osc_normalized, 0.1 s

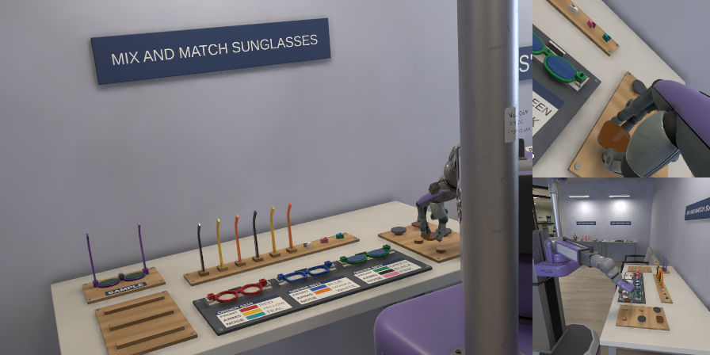R 607 -282 51, -1 0 -100, 100 4 -1, 29, tips 15 23 122, 24 67 123, 6 68 123, -8 29 71, -16 30 61. Base. Camera -443 560 534, 91 -36 -22, -39 -92 -10

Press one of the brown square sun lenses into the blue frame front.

[0.025, 0.144, 0.011, 0.000, 0.000, 0.000, 0.69, 0.000, 0.000, 0.000, 0.000, 0.000, 0.000, 0.000, 0.000, 0.000, 0.000, -0.002, -0.006, 0.000, 0.000, 0.000, 0.000, 0.000, 0.000]
